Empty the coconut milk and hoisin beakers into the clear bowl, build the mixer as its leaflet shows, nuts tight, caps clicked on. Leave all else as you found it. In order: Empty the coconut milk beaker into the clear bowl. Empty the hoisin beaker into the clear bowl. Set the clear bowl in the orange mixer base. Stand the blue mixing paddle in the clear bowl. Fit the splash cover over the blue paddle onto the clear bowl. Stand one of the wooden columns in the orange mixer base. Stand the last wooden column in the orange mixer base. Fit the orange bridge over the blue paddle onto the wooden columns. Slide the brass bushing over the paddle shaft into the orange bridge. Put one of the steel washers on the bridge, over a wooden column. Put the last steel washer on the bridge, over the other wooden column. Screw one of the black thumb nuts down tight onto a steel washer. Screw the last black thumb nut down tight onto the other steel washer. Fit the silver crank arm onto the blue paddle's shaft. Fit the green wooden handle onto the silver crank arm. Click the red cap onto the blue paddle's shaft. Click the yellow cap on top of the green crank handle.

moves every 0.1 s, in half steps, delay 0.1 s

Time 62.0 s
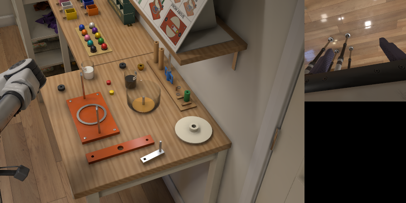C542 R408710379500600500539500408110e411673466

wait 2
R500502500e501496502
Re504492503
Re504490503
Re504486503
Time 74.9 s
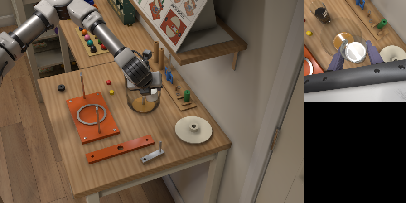C542 R501725515521579558598480492050e427654542

hold
R500498500495500498500
R499498498489498496500
R499500498482494491500
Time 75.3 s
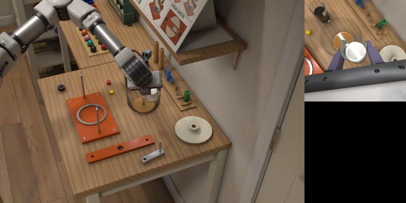C542 R501724515521580556598479493050e427655543

R500502496476490487500
R500502496469488486500
R499504494466488485500
R499510494463490484500
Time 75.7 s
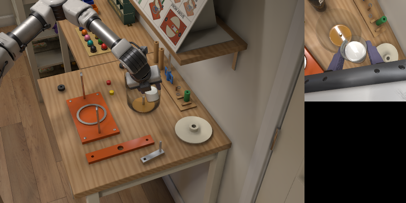C542 R501725514525588541596471505050e421658548

R502512495466490485500
R503510496467490487500
R501510497470492488500
R501508497471494490500
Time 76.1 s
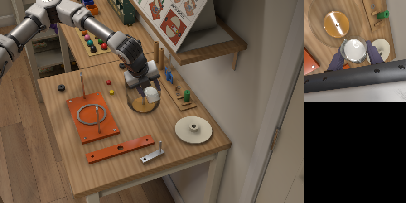C542 R502727513531593521591465520050e413666556

R499506498473494491500
R500504500473494491500
R500506500473496491500
R502504499473496491500
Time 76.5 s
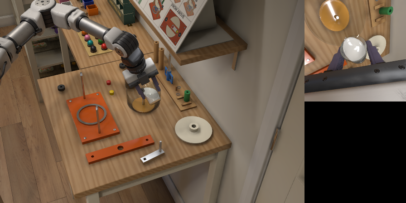C542 R501728512537593504588464531050e406673560

R500504500474496493500
R498502501474496493500
R498502501471496492500
R499502498471496492500
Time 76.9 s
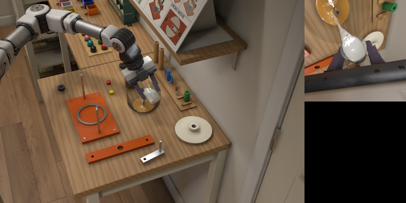C542 R501729512542590487585466540050e399682563

R500502500472498493500
R498500501474498493500
R496498502473498491500
R496498502471498492500
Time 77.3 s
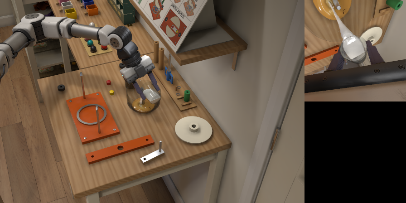C542 R501729512547583470582471548049e392691565

R497500504470500493500
R497498504467500492500
R495496504462500490500
R492496506462502490500
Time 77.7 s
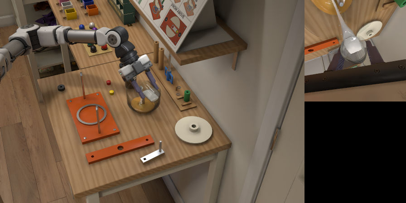C542 R501728513552571452581478555049e386703564

R493496508462502490500
R493496508462504490500
R492496511462504490500
R490496512462506490500
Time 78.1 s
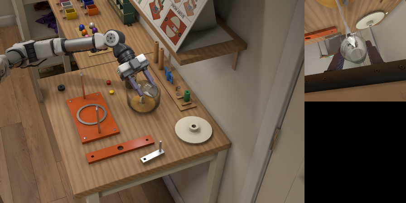C542 R499727514555551434581489558049e380718560

R490494512463506489500
R491494509468506489500
R493494508471504492500
R495498507479504494500
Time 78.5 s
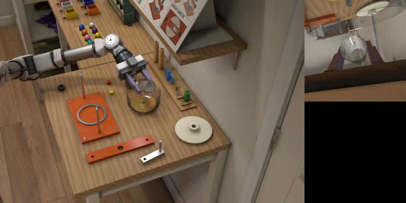C542 R497726517555529421583497556049e378730554

R497498504488502497500
hold
R500500500
R500500500500500500500
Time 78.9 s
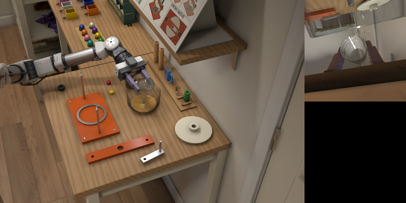C542 R497726517554521419583500555049e378734551

hold
R500500500
hold
hold
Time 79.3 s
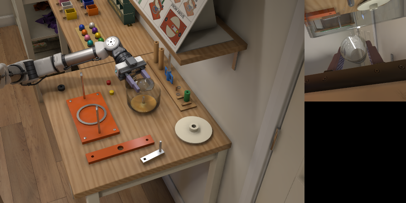C542 R496726517554521419583500555049e378734551

hold
hold
hold
R503502496510498502500
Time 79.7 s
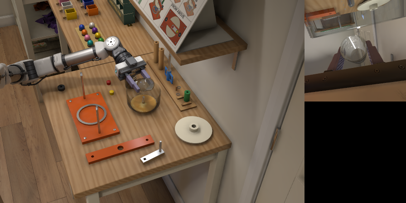C542 R496726517554521419583500555049e378734551

R505504493521496506500
R510506488534494510500
R512508488547492515500
R513508485554494516500
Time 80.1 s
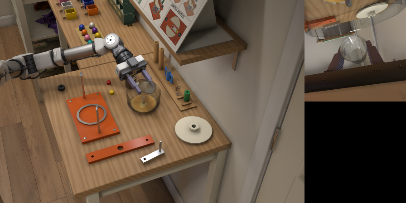C542 R498727516555538426582494558049e378729555

R513506485556494515500
R511506486556496515500e536402532
R509504491556498515500
R508502494556500515500
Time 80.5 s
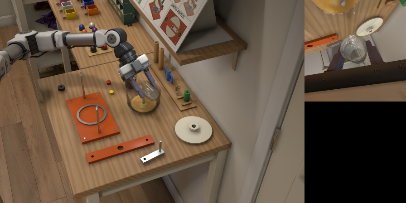C542 R500729513552570450581479555049e383709563

R505502496556502515500
R503500496556504515500
R502498499554506516500
R503494501554506516500
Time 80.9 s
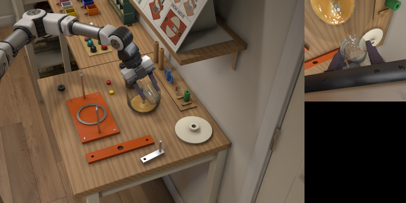C542 R501729512543588482585467542049e395687565

R501492502555508517500
R499488503555510517500
R499486503554512518500
R498484505552514519500
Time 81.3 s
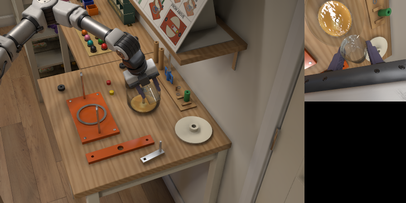C542 R501727513533593517591464522049e409669558

R498482505553516521500
R497488508550516520500
R494494510544514521500
R480496523533506517500
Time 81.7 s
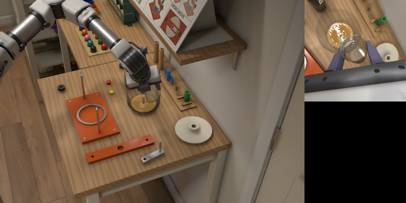C542 R501725514524585547596473499049e421656548

R466496535524496513500
R446494553516488510500e475488512
R430492570511480508500
R419494580508474507500
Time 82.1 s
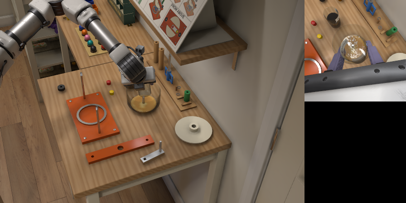C542 R492724523514578561598482499049e422652545

R413500582509474509500
R413510581507474510500
R413520578507474510500
R414528575506476508500
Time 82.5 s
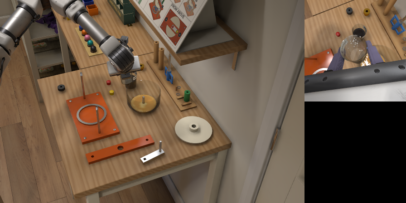C542 R475724540498574567598488517049e410649552

R413534573506476508500
R413538572505476511500e451516526
R414540569505476511500
R415542568505474511500
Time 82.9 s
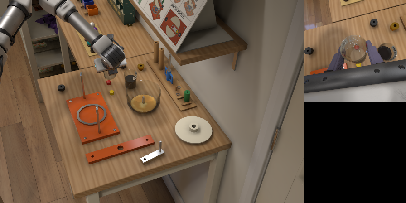C542 R457732556481571568594493533049e399650557

R416542565505474511500
R423540560505476511500
R430536552504478509500
R450532538503484505500
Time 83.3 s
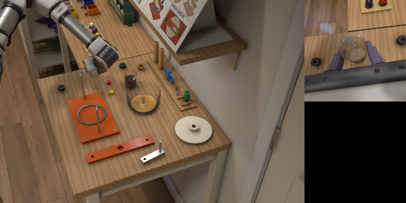C542 R440741570464566566587498549049e391654561

R469530524502490504500
R486526512
R495522503501498502500
R498512501
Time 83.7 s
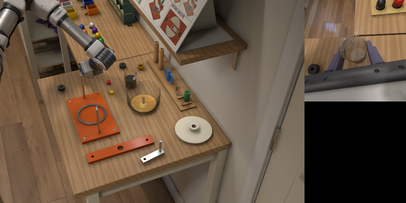C542 R434747574458564564583500555049e388657563

hold
hold
R500500500500500500523
hold
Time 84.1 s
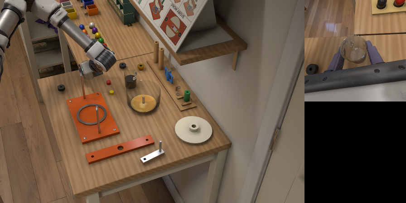C542 R434748574457564564583500555049e389659563

hold
hold
hold
hold
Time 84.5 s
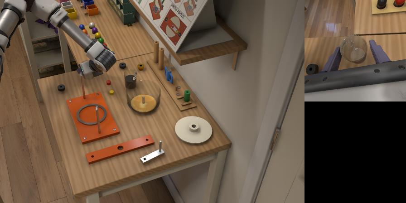C542 R434748574457564564583500555072e389659563

hold
hold
hold
hold
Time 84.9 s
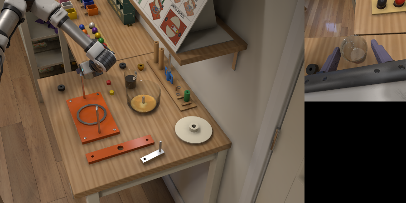C542 R434748574457564564583500555072e389659563

R507492492
R514482482
R525466465500502500500
R533452457500504500500e520482490
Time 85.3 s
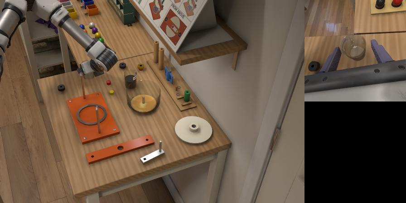C542 R436745572458564564583500555072e390658562

R542446473500516500500
R548448494500530500500
R551452513500540500500
R549456523500546500500
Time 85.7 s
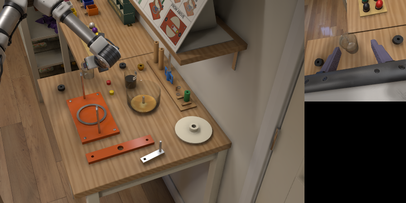C542 R445734567468564570591500542072e393652560

R546458526500548500500e461486501
R547460524500548500500e447514515
R544468521498548501500e441530520
R540470518500548500500e440532518
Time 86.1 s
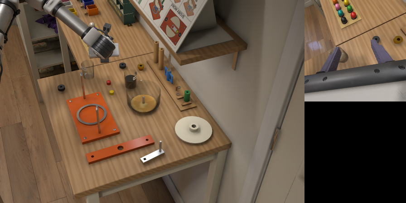C542 R455725572493565576600500509072e385649560

R534476515500548500500e440528514
R530482512502546499500e437530513
R528488507502546499500e439524508
R525494501500548500500
